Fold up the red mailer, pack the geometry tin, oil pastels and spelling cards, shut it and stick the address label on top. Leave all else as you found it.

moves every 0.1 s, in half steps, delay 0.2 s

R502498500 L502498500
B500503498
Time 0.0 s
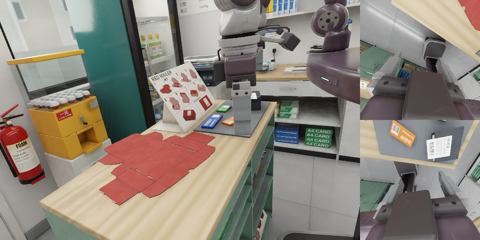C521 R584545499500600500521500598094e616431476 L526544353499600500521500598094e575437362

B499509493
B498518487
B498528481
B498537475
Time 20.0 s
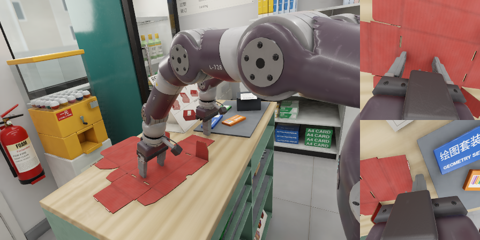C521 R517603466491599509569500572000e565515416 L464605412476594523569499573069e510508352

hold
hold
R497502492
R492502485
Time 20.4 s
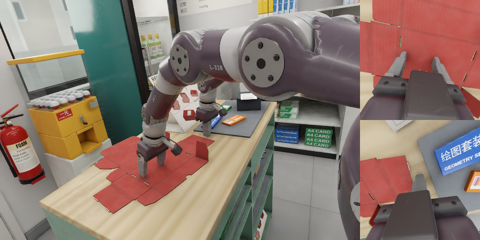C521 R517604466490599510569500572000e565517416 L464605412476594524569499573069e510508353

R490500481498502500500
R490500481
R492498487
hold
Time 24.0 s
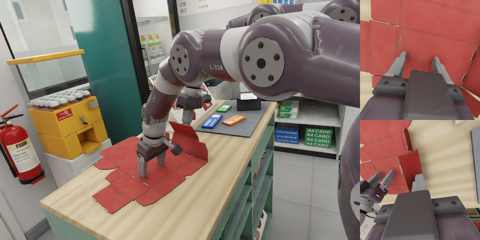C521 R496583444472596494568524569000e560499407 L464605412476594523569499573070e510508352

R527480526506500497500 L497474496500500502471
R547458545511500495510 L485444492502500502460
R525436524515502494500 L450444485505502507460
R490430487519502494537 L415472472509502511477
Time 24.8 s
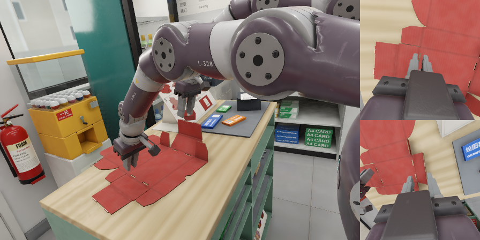C521 R495569444476597510570509571052e561488402 L443596406469590531570500572000e503505346

R448538451512502500500 L432498481
R461566460508500501500 L477496491503500504500
R472586468
R479592473
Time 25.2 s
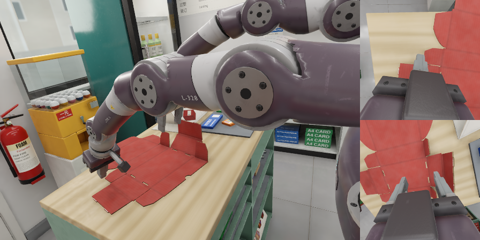C521 R481576433478595522571500571070e552494392 L424597401462585538571500571000e494516339

R488564482
R497526494
R502504498
hold
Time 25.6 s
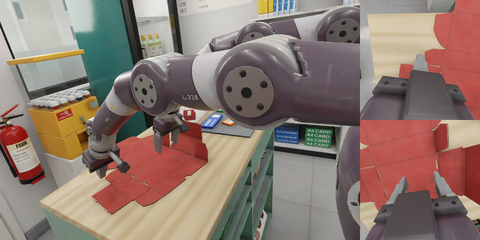C521 R476592428478595522570500571070e547509389 L424596401462584538571500571000e494516339

R504498501
hold
hold
hold
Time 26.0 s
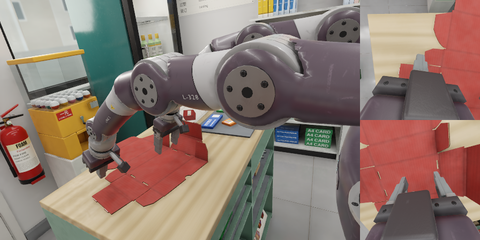C521 R476592428478595522570500571070e547509390 L424596401462584538570500571000e494516339

L506498501
hold
R506498499
hold
hold
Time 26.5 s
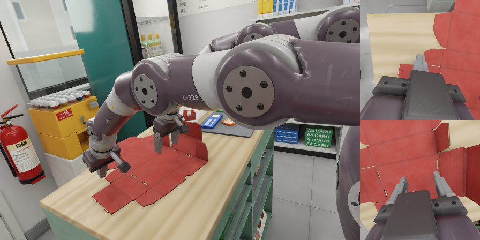C521 R476592428477595522570500571070e547509390 L424597402462584538571500571000e494516339

hold
R501534496 L500520502505498505500
R497566492498498498500 L496542503509498509500
R499560494 L498540502
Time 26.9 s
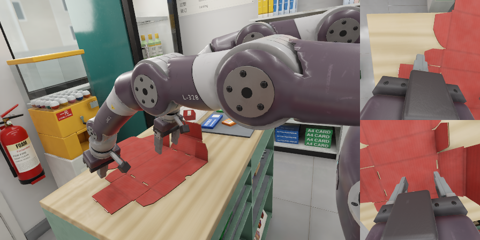C521 R476592428477595522570500571070e547509390 L424597402462584538571500571000e494516339

R501532496 L500522500504500503500
R502510498 L504510499
L504506499
hold
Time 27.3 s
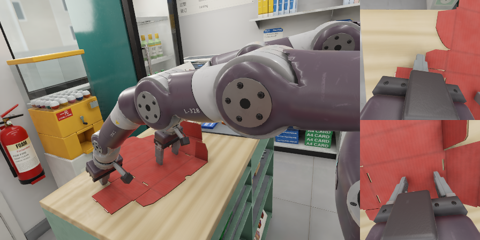C521 R475603427478595521570500572070e547520390 L423604402458581541570500572000e494522339

hold
R506506499500500500500 L510504503500496500500
L515500508500494500500
L517500510
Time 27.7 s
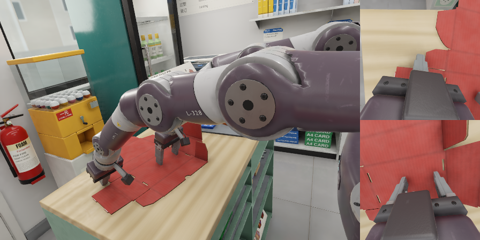C521 R475603427478595522570500572070e547521390 L423604402457580542570500571000e494523339

L515500510
L509498505
R504506497 L507494505
L507488505498500498500
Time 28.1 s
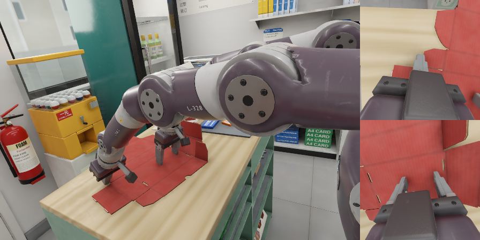C521 R475603427477595522570500572070e547520390 L425604403456580541568500574000e495522340

L509480505497500496500
L511470508497500496500
L515460510497500494500
L522456519502500488500
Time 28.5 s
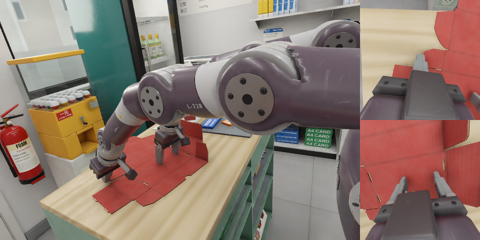C521 R475603427477595522570500572069e547520390 L425602404457581539568500574000e495520341

L527460526508502485500
L534468531512502483500
L538478535514500484500
L543496542516500484500
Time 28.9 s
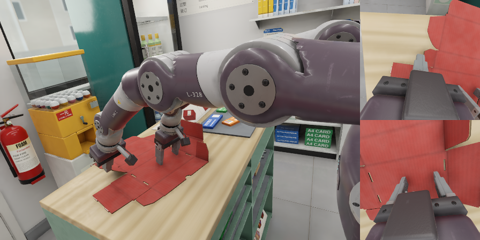C521 R475603427477595522570500572070e547520390 L428594407463584540568495573000e496515342

L545512544520500485500
L539524542520500487500
L532526535517500492500
L525530526510500499500
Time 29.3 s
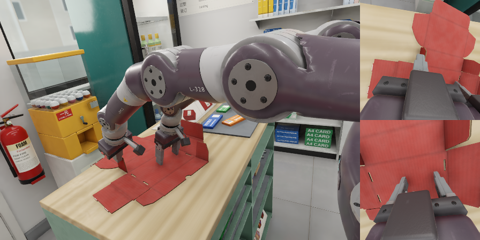C521 R475603427477595522570500572070e547520389 L436592416472582550566478572000e498514343

L520532517503500504500
L511520508
hold
L502498498
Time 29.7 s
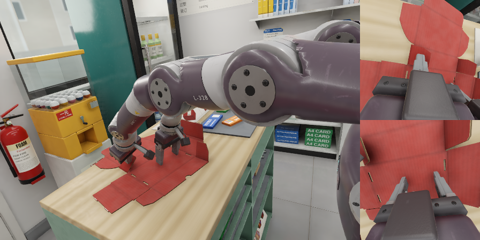C521 R475603427478595522570500572070e547520390 L441599421473578556565472571000e500520345

hold
hold
L485472480492500501500
L465446457483502504500
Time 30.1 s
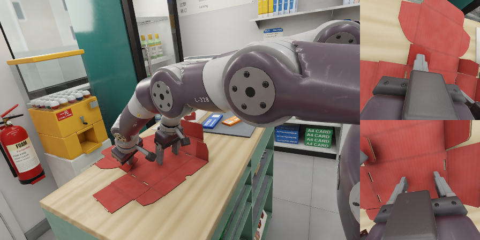C521 R475603427478595522570500572070e547520389 L442600422473578556565472571000e500520345

L448448439478502511500
L443468426474500515500
L479488416471500504500
L524502410469500492500
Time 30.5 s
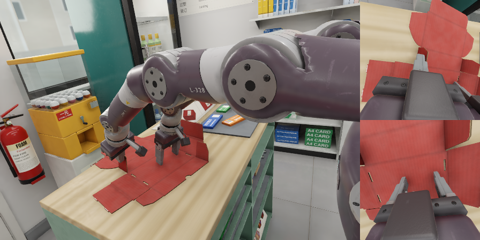C521 R475603427478595522570500572070e547520389 L435592414470582549567482572000e497514343

L553512408470500482500
L565516408471500478500
L571518409469502476500
L570516411469502474500
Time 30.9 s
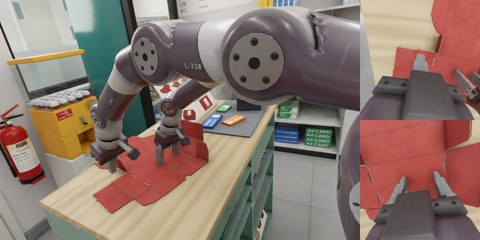C521 R475603427478595522570500572070e547520389 L436592396474591531567494574000e496502339

L570518411469500474500
L566520414471500476500
L550536442478502483500
L534548472487502488500
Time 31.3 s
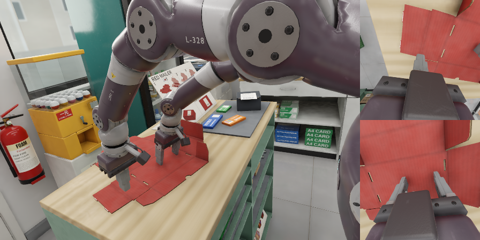C521 R475603427478595522570500572070e547520390 L451596377491599511567498574000e498494336

L519540490493500495500
L508522497
L502510500
L502506500
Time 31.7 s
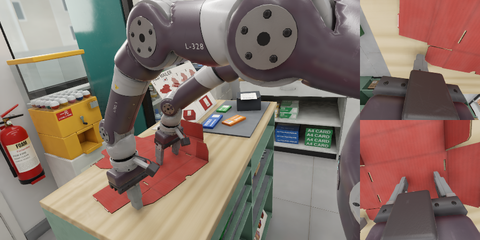C521 R475603427478595522570500572070e547520390 L459605369500600500568500573000e497498337

L502502500
hold
hold
L505500505500504498500
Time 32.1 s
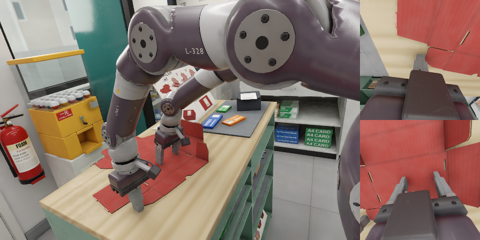C521 R475603427477595522570500572070e547520390 L459606369500600500568500573000e497499337

L509500509500506498500
L511498510500504500500
L509498507
L507496507
L505494505
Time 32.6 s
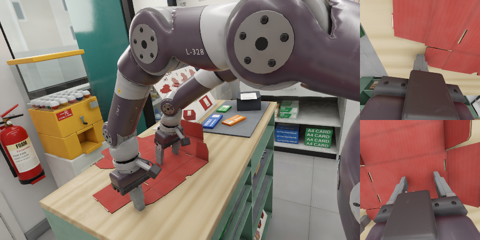C521 R475603427478595522570500572069e547520390 L460606370500600500570500572000e497499338

L505486505
L505480505
L507470507
L513460512
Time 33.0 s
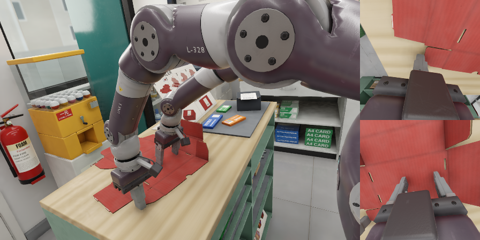C521 R475603427477595522570500572070e547520390 L460605370500600499570500572000e498498338

L519456521507500495500
L527458528512500489500
L532468533516500486500
L537478537516500486500
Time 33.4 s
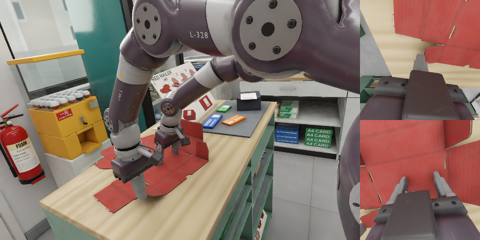C521 R475603427477595522570500572069e547520390 L462598373501600501570498572000e500492338

L541492542516500484500
L543504542519500482500
L539518538517500482500
L534528533514502486500
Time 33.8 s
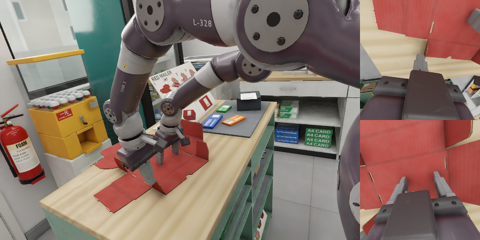C521 R475603427477595522570500572069e547520390 L470593380511599512569484571000e501490338

L525534526
L518532517500500502500
L511520508
hold
